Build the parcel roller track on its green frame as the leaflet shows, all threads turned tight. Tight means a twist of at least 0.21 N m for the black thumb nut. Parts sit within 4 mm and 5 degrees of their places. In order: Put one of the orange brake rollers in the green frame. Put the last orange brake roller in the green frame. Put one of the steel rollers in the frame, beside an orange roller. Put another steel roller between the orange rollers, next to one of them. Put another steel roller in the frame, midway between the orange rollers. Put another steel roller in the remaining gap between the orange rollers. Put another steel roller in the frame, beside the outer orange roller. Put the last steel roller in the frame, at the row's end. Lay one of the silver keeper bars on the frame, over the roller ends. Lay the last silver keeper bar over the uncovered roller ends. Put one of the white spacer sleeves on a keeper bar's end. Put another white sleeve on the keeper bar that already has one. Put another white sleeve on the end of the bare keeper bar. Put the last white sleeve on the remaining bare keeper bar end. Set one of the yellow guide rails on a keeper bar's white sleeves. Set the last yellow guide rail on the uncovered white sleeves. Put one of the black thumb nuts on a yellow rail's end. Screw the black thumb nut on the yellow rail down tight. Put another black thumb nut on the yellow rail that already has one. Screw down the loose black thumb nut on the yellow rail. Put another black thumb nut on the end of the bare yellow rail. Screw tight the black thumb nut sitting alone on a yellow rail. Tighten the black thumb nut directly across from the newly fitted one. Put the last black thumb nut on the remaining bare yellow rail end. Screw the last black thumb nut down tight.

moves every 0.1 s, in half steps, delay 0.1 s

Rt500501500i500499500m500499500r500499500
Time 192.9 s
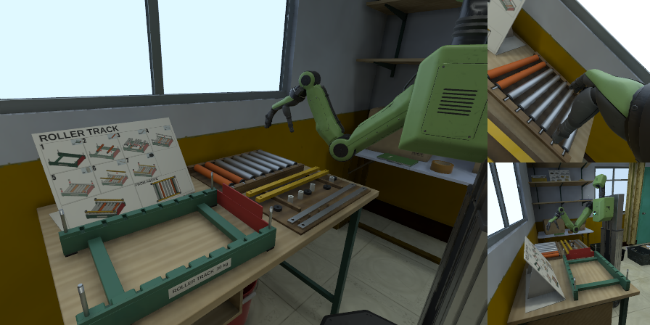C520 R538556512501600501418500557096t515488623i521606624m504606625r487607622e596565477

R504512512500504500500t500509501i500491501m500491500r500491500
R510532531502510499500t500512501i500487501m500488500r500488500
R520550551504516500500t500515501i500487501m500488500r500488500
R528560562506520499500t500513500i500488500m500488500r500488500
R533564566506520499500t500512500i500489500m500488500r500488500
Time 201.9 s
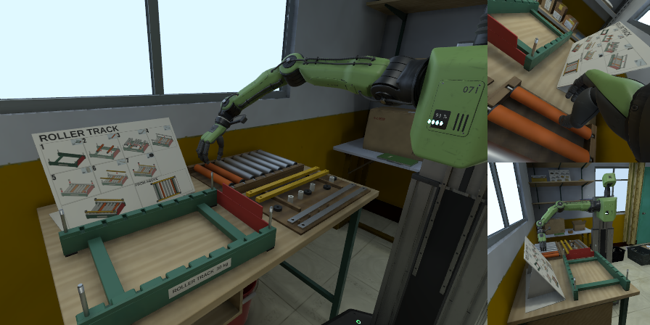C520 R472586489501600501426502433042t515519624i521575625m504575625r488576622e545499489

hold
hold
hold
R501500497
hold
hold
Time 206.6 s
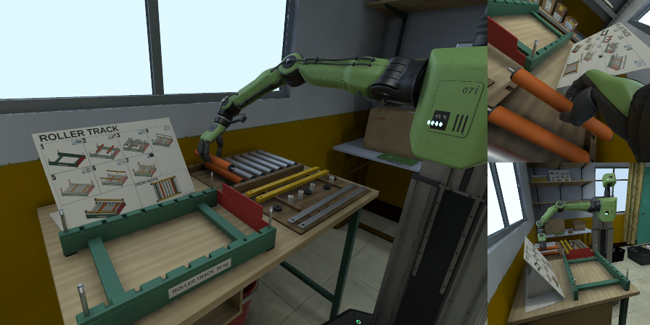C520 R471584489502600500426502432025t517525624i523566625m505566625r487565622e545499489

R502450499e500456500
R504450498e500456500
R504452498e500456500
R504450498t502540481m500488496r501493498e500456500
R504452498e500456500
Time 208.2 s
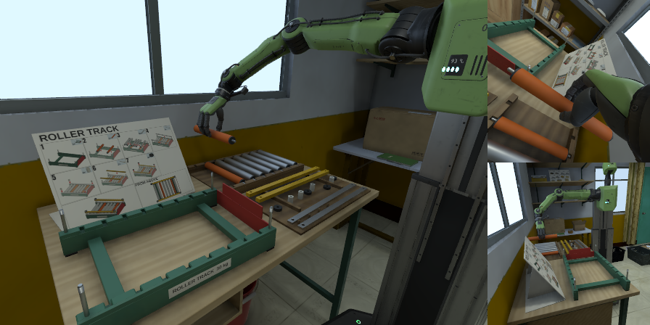C520 R472559489502600501426502433025t516525624i523566625m504566625r488565622e545471489

R481490451
R474486430
R474482417
R477480410
R483480409499502503500
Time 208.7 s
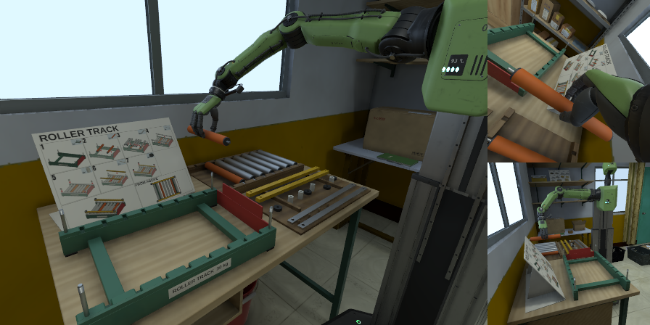C520 R467557475502600501426502433025t516525624i523566625m504566625r488565622e541467485

R488482409
R493482406
R498482406
R502480406
R508482408498500501500
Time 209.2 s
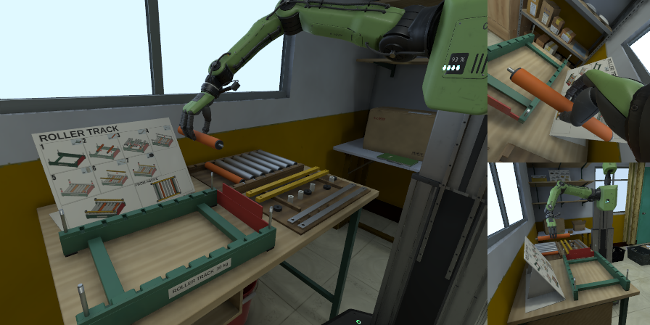C520 R464552450501600501425502434025t516525624i523566625m504566625r488565622e535457476

R515482408
R522484409
R527482411
R534484411499502503500
R541484415
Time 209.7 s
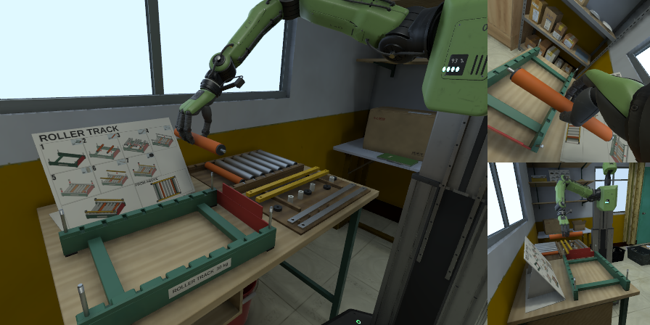C520 R468548425500600501425501434025t516525624i523566625m504566625r488565622e531448464

R546484421
R548486429500500500500
R544488443500502500500
R537490458
R522494477
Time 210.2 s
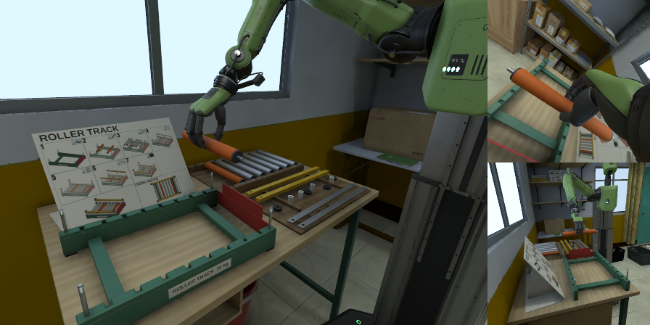C520 R480545405499600501424500435025t516525624i523566625m504566625r488565622e530439452

R510496493
hold
Rt500540482r501492497
hold
hold
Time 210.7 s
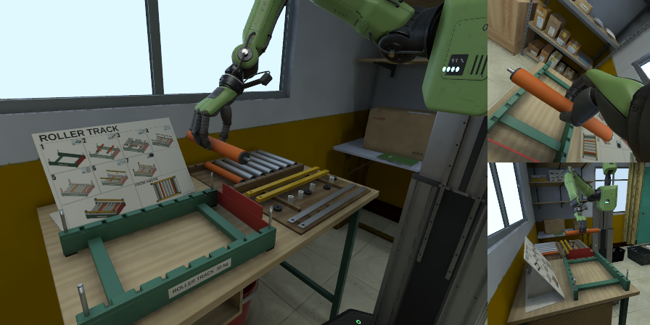C520 R483545402499600501424500435025t516525624i523566625m504566625r488565622e530437449

hold
R497496499501500502500
hold
hold
hold
R502502499
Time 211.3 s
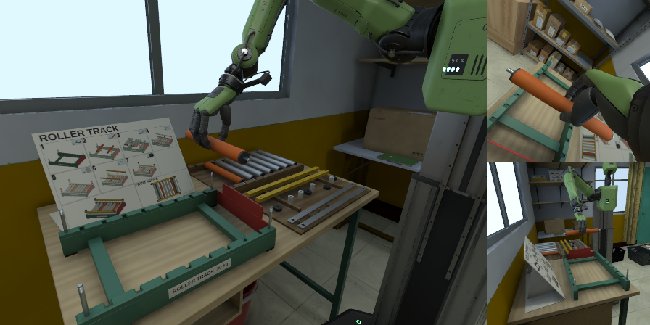C520 R483544402499600501424500435025t516525624i523566625m504566625r488565622e530437449

R502508499e500510500
R502518499e501522502
R499530498e502532499
R499538498e500538496
R499548498e497542490
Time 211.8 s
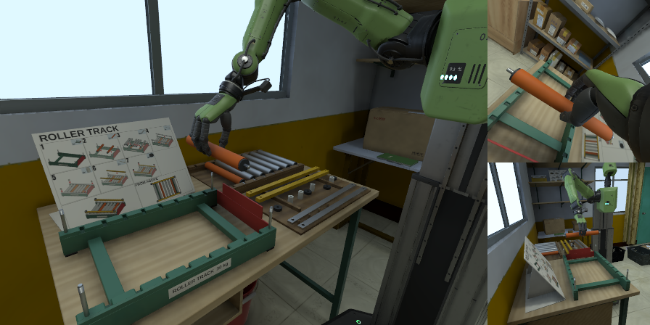C520 R483550402499600501424500435025t516525624i523566625m504566625r488565622e530441449

R499552498e494546489
R499550498e496544493
R501544497498498501500e499542498
R501544497e499544498
R499544498e499544498
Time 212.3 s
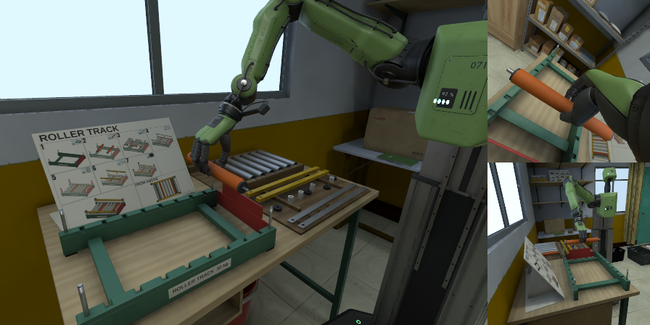C520 R483563402499600502424501435025t516525624i523566625m504566625r488565622e530454448

R499544498e500544500
R499542498e500542500
R499544498e499544498
R499546498e499544498
R501544497e499544498
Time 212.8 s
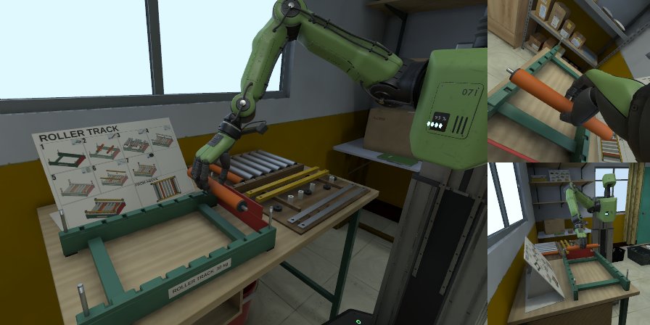C520 R483576402499600502424501435025t516525624i523566625m504566625r488565622e530466448

R501544497e500542500
R499544498e499544498
R499546498e499544498
R499544498e499544498
R501544497e499544498
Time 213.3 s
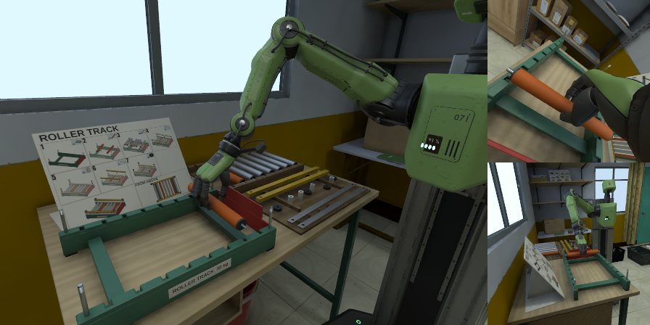C520 R483588402499600502424501435025t516525624i523566625m504566625r488565622e530479448

R501540497e501542502
R499532498e504540507
R500522500e504530507
R500512500e500514500
R502502499
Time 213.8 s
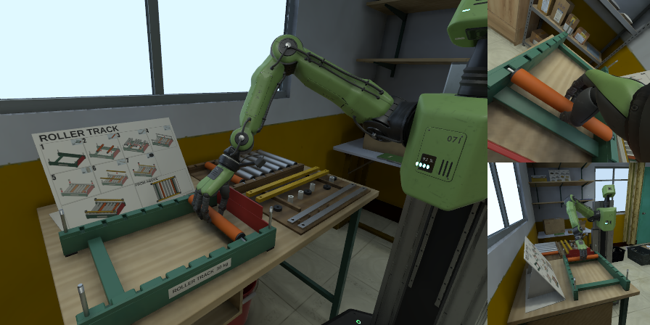C520 R483597402499600501424500435025t516525624i523566625m504566625r488565622e530490449

hold
hold
hold
R500498500
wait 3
R500500500t500526492i498486496m500493498r501496499
Rt500505499i499498499m500499499r500499500
Rt500499500i500501500m500501500r500501500
Rt500498500i501502500m500502500r500503500
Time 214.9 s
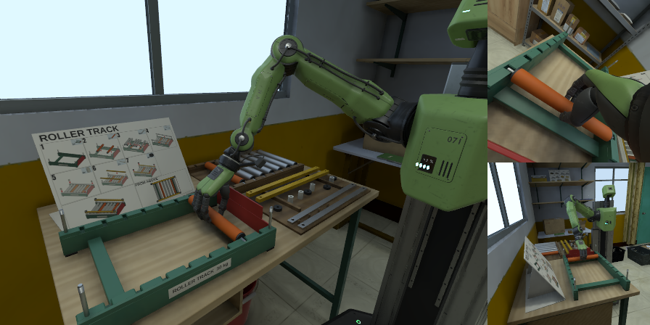C520 R483597402498600501424500435027t516524624i522566625m504566626r488566622e530490450

Rt500497499i501503500m500503500r500504500
Rt500495499i500505500m500505500r500506500
Rt499497500i499505500
Rt499500500i499502500
hold
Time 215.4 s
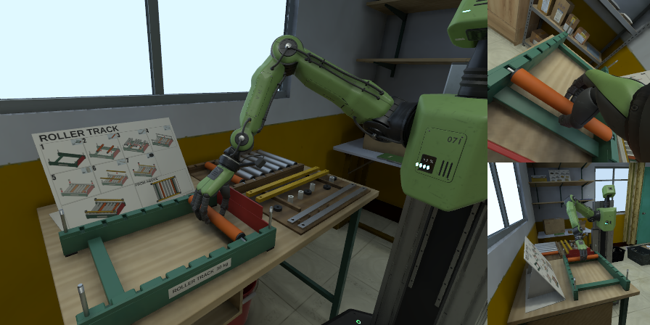C520 R483597402498600501424500435038t516519624i522572625m504572625r488572622e530490449

Rt500502500r499500500
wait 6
R500498500
R500490500e500490500
R500474500e500474500
R502460499e501462502
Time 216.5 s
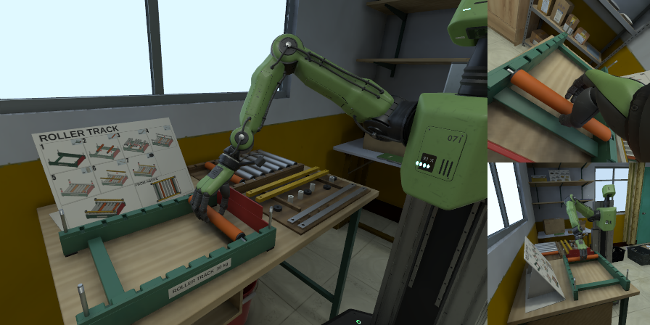C520 R483596402499600501424500435037t515521624i522572625m504572626r487573622e530489449

R503448501e504456507
R501446502e505454509
R501450502e502454504
R501454502e501456502
R502454499e501456502
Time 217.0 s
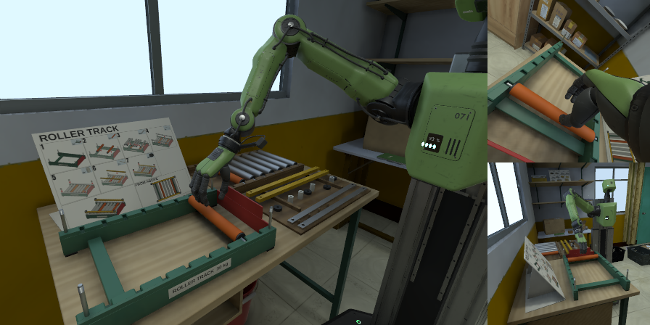C520 R483582402498600500425499434037t515521624i522572625m504572626r487573622e531477450

R502452499e501456502
R501454502e501456502
R501456502e500458500
R501462502e498458496
R500472500e496466493
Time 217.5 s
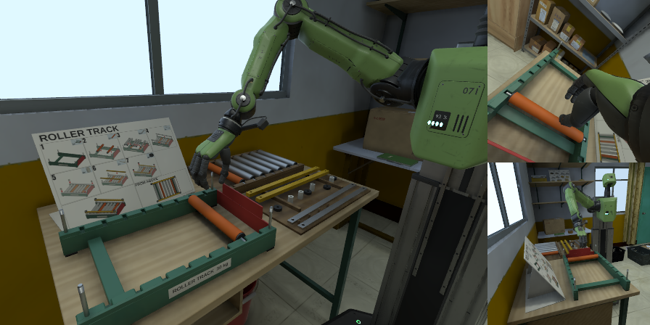C520 R483570402498600501425499434037t515521624i522572625m504572626r487573622e531465450

hold
hold
hold
hold
hold
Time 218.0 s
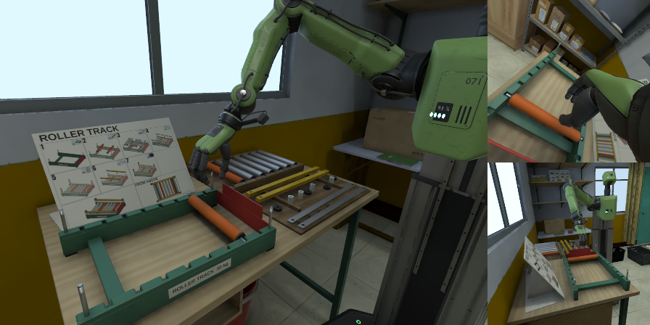C520 R483568402499600501424500435037t515521624i522572625m504572626r487573622e530461449

R485504519t500497500i499503500m500503499r500503500
R470508541m500503499
R460514562499498498500m500502500
R456516575i500501500
R460518582499500498500
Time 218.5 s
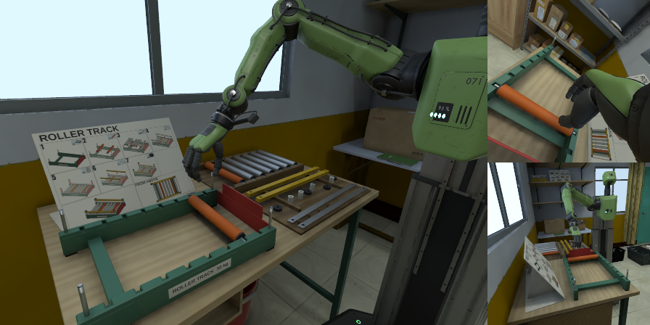C520 R476570412499600501425500434042t515518624i521575625m504575625r487576622e530465456

R466520586499500498500
R472520587
R477520589
R484522590
R492522591502498499500
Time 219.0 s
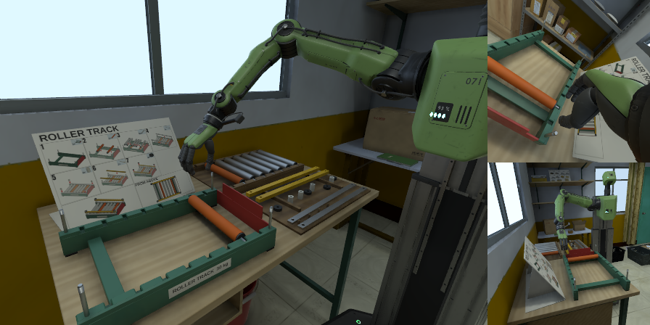C520 R468575436500600500425500434042t515518624i521575625m504575625r487576622e533476471

R496522590
R500522590
R508524591
R514524590
R517524588
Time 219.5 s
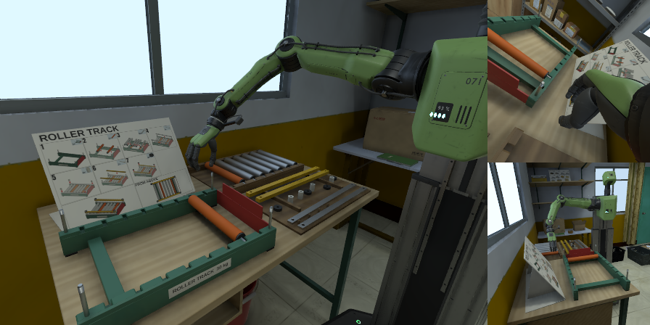C520 R468582461500600500426500433042t515518624i521575625m504575625r487576622e539486482

R522522588
R528522587502500499500
R532524585
R534522581
R536520576
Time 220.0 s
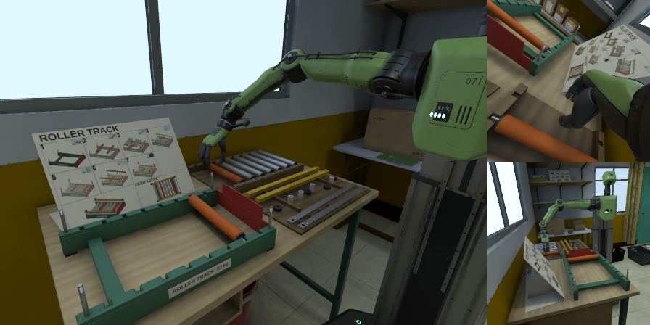C520 R475588485501600500426501433042t515518624i521575625m504575625r487576622e546496490

R534518564
R527514547
R516506526
R506502508502500499500
R501500502
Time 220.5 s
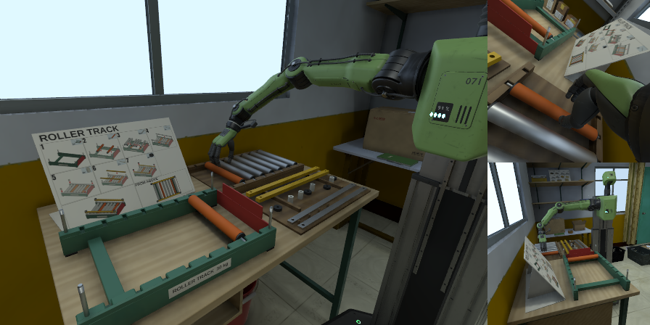C520 R482592498501600500426501433042t515518624i521575625m504575625r487576622e552501495

hold
hold
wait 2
R502500499
R502510499e500510500
R502526499e500526500
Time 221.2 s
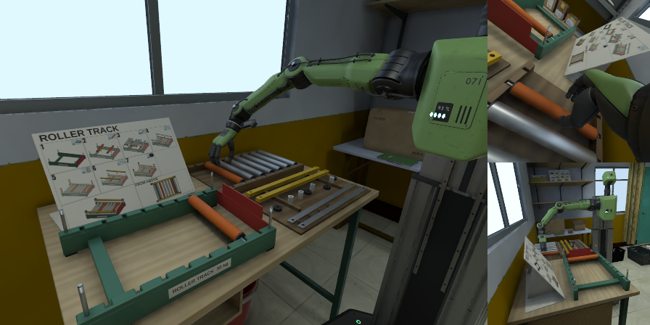C520 R482592498501600501426501433042t515518624i521575625m504575625r487576622e552501495

R500542500e500538500
R498548501e500544500
R498544501e499544498
R497530499e497534499
R499512498
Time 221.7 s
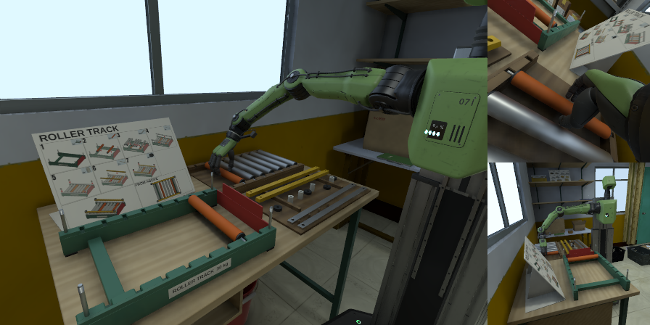C520 R482603498501600501426502433042t515518624i521575625m504575625r487576622e552511495

hold
hold
hold
hold
Rt500504500i500497500m500496500r500495500
Ri500496500m500495500
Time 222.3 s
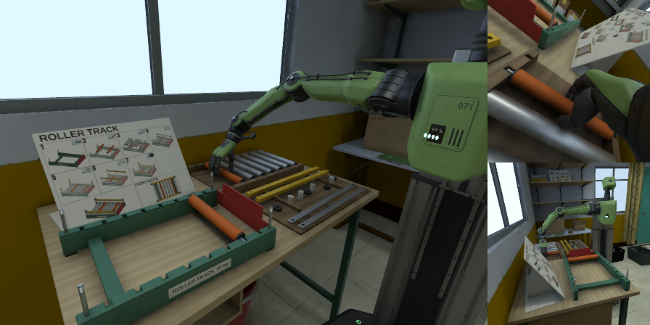C520 R482604498501600501426501433042t515518624i521575625m504575625r487576622e552513495

Rt500504500i500496500m500495500r500494500
Rt500504500i500496500m500495500r500494500
Ri500496500m500495500r500494500
Rt500503500i500496500m500495500r500494500
Rt500498500i500496500m500501500r500500499
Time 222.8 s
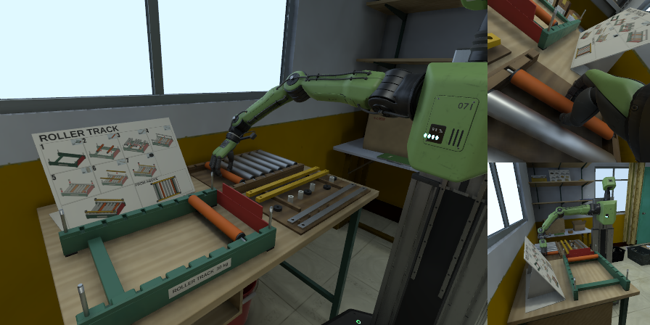C520 R482604498501600501426501433030t515523624i521569625m504568626r487567622e552513495

Ri500496500
Rt500502500i500501500m500498499r501498499
Rt501518496i500492497m500493498r501498500
Rt503532490i500484495m500489497r501496499
Rt504541483i499478492m500487495r500494498
Rt504539483r500493498
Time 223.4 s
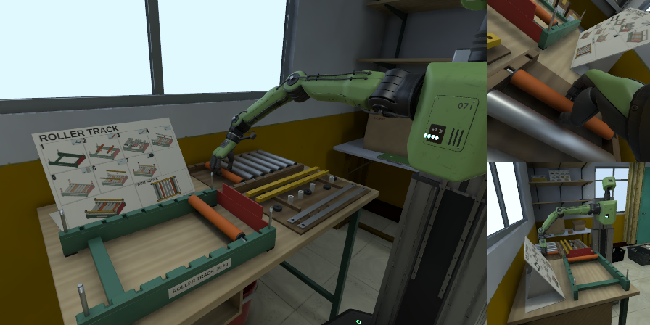C520 R482604498501600501426501433026t515526624i520566625m504566625r487566621e552513495

Rt504539483i499477492m501486495
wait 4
R500492500
R500480500e500482500
R500466500e500468500
R502454499e499460498
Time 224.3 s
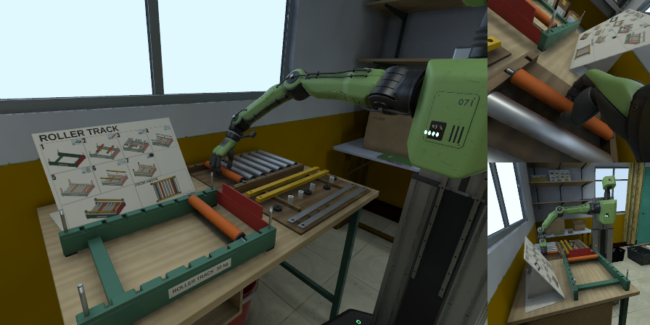C520 R482601498501600501426501433025t516526624i521566625m505566626r487566621e552511495

R502442499e496452497
R502440499e496452497
R501446497e497454499
R501448497e497456499
R504452498e499456498
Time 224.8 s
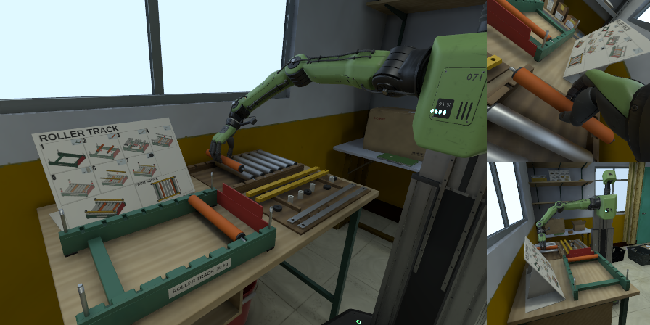C520 R482588498502600500426501432025t517526624i521566625m505566625r487565621e551499495

R504452498e500456500
R504452498e500456500
R504450498e499456498
R504450498t501539483i499477491e499456498
R504450498e499456498
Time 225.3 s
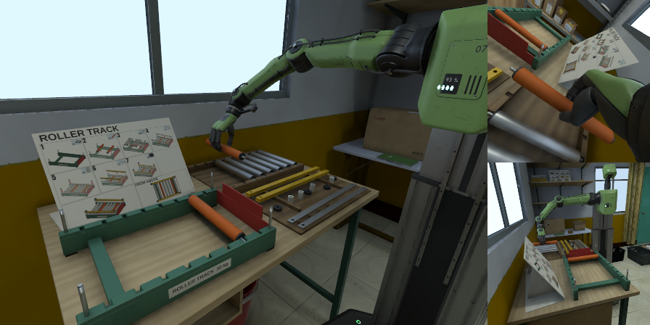C520 R482575498502600500426501432025t517526624i520566625m505566625r487565621e551487495

R504458498e500456500
R504470498e501466502
hold
R500494500
hold
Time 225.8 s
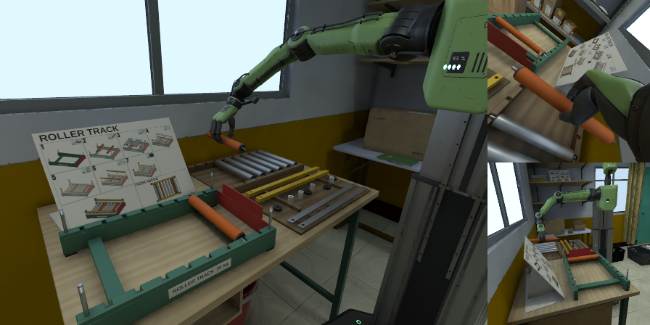C520 R482568498501600501426501433025t517526624i519566625m504565625r487564621e552477495

Rt500539483i501476491
hold
R500496496
R491500480500504500500
R482504458502508499500
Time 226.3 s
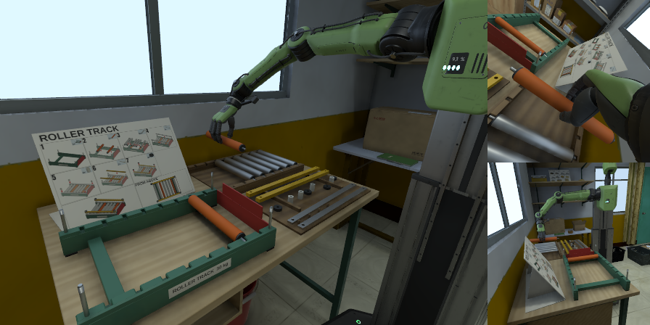C520 R482568498501600501426501433025t516525624i520566625m505565625r487565621e552477495

R476508433502512499500
R476508416502516499500
R480508407500518500500
R486506406500518500500
R492504404498518501500t499539483i500477491m500486494
